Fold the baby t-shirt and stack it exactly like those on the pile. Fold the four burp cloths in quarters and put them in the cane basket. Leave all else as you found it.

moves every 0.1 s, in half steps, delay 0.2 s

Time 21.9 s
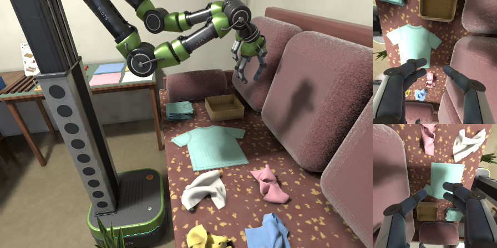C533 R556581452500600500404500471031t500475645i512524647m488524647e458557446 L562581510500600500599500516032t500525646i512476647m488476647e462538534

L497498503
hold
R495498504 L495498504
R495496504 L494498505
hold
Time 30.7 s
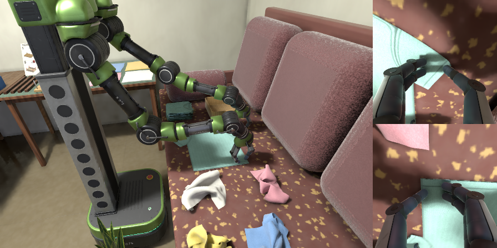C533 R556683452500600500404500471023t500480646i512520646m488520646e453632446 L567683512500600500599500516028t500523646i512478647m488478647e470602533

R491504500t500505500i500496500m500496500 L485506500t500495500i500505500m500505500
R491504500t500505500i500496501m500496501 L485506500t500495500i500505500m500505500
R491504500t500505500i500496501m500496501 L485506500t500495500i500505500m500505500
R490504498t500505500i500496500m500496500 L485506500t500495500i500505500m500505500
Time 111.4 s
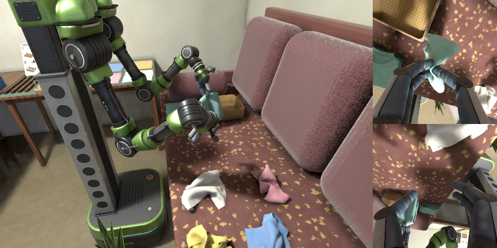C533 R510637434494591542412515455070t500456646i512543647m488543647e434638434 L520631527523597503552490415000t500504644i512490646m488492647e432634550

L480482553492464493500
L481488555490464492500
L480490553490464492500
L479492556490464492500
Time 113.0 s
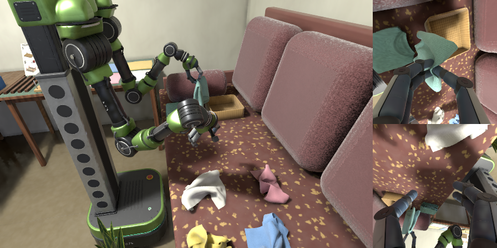C533 R510637434494591542412515455070t500456646i512543647m488543647e434638434 L509626561535593505592466479000t500504644i512490646m488492647e412640556

L479502556489468496500
L483500541492478497500
hold
hold
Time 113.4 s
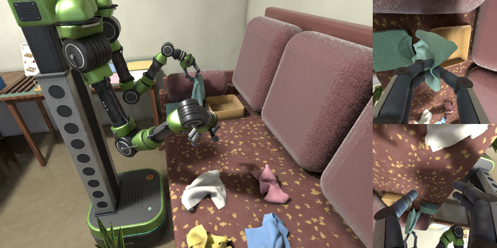C533 R510637434494591542412515455070t500456646i512543647m488543647e434638434 L505626571537593505593463499000t500504644i512490646m488492647e407641557

hold
L498500501502498499500
hold
hold
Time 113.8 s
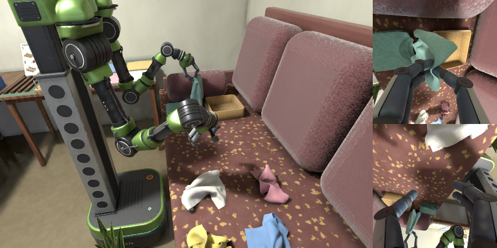C533 R510637434494591542412515455070t500456646i512543647m488543647e434638434 L505626572537593505593463501000t500504644i512490646m488492647e407641557

hold
hold
hold
hold
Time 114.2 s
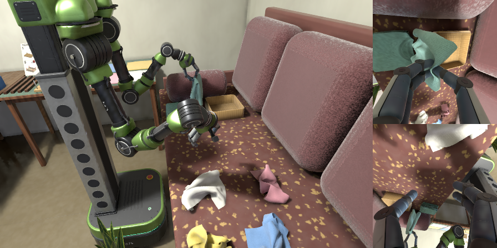C533 R510637434494591542412515455070t500456646i512543647m488543647e434638434 L505626572537593506593463502000t500504644i512490646m488492647e407641557

hold
hold
hold
hold
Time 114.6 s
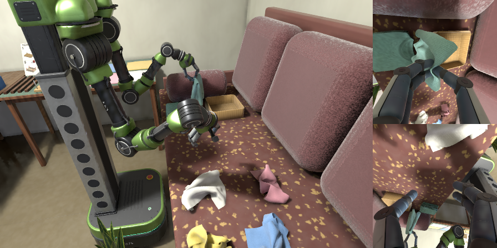C533 R510637434494591542412515455070t500456646i512543647m488543647e434638434 L505626572537593506593463502000t500504644i512490646m488492647e407641557

hold
hold
hold
hold
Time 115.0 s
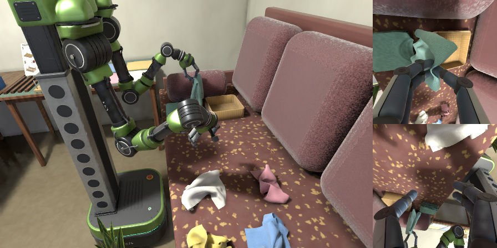C533 R510637434494591542412515455070t500456646i512543647m488543647e434638434 L505626572537593506593463502000t500504644i512490646m488492647e407641557

hold
hold
hold
hold
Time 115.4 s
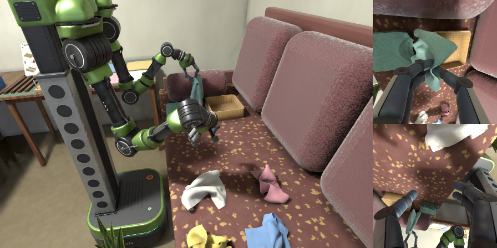C533 R510637434494591542412515455070t500456646i512543647m488543647e434638434 L505626572537593506593463502000t500504644i512490646m488492647e407641557

hold
hold
hold
hold
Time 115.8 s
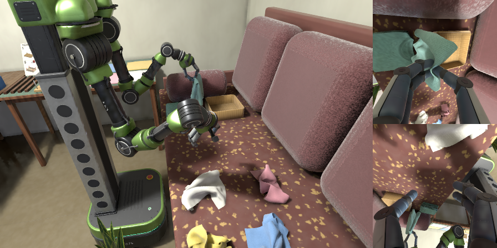C533 R510637434494591542412515455070t500456646i512543647m488543647e434638434 L505626572537593506593463502000t500504644i512490646m488492647e407641557

hold
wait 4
L510506502498502501500
L521512504497504503500
L531518506498506505500
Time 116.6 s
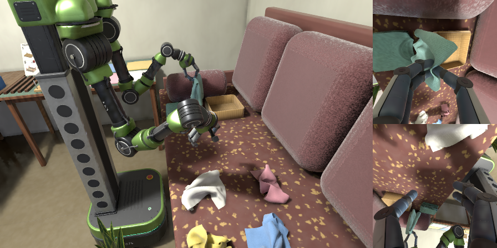C533 R510637434494591542412515455070t500456646i512543647m488543647e434638434 L505626572537593506593463502000t500504644i512490646m488492647e407641557

L534522507498506505500
L524532505498504505500
L512540503498502505500
L503548501498500505500
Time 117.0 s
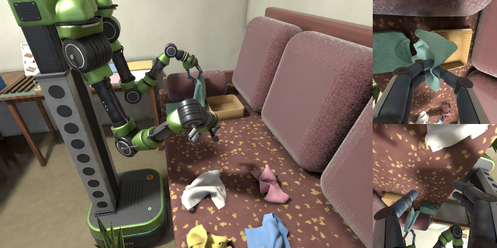C533 R510637434494591542412514455070t500456646i512543647m488543647e434638434 L510630573534594504594466499000t500504644i512490646m488492647e411640558

L498548501500500504500
L487536499498500501500
L474522496498500496500
L463510495497498493500
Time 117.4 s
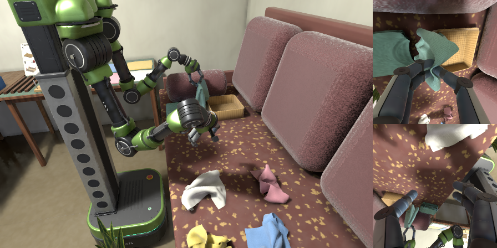C533 R510637434494591542412515455070t500456646i512543647m488543647e434638434 L510638573532595503595468499000t500504644i512490646m488492647e407641557

L458504495496498491500
L455502494496498491500
L455502494496498491500
L457504493498498490500
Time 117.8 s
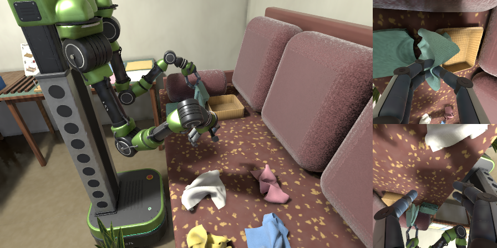C533 R510637434494591542412515455070t500456646i512543647m488543647e434638434 L505639572536593501593464500000t500504644i512490646m488492647e398642555

L458504495498498490500
L458506495498498490500
L458506495498498490500
L458506495500498489500
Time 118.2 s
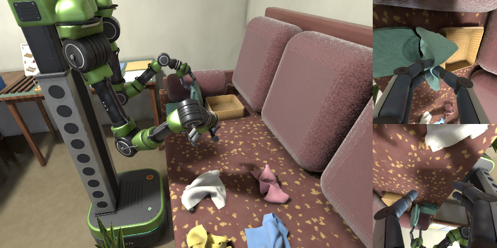C533 R510637434494591542412515455070t500456646i512543647m488543647e434638434 L498640571541591500591459502000t500504644i512490646m488492647e388641553

L458508495500498489500
L457512493498498490500
L455516494496496491500
L455518494497494493500
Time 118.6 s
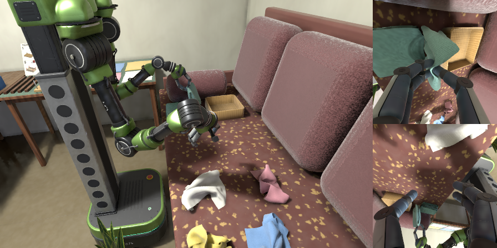C533 R510637434494591542412515455070t500456646i512543647m488543647e434638434 L492641570546589500589454503000t500504644i512490646m488492647e376639549

L454520495497494493500
L453520493497494493500
L453520493496494491500
L453520493496492491500
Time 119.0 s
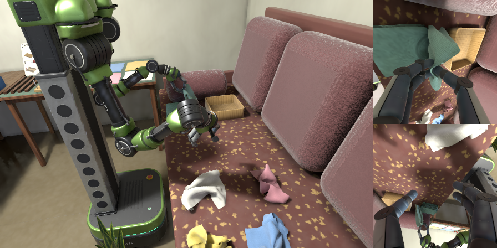C533 R510637434494591542412515455070t500456646i512543647m488543647e434638434 L485644569549587500587451507000t500504644i512490646m488492647e364636546

L455518494496492491500
L468514497
hold
hold
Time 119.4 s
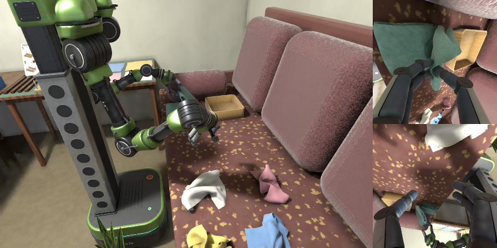C533 R510637434494591542412515455070t500456646i512543647m488543647e434638434 L478647568553585500584447511000t500504644i512490646m488492647e353630542

hold
hold
hold
L490506498501500502500
L481514497
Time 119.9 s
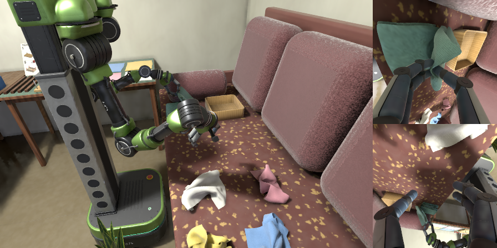C533 R510637434494591542412515455070t500456646i512543647m488543647e434638434 L477648568554584500584447512000t500504644i512490646m488492647e352630541

L474522496503500503500
L472526495503500503500
L472526495503500503500
L472526495503500503500
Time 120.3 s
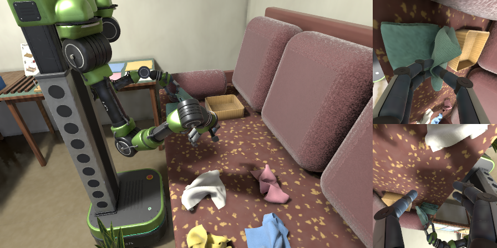C533 R510637434494591542412515455070t500456646i512543647m488543647e434638434 L475650567553585501584447511000t500504644i512490646m488492647e349628541

L472526497503500503500
L472526495503500503500
L472526495503500503500
L472526495503500503500
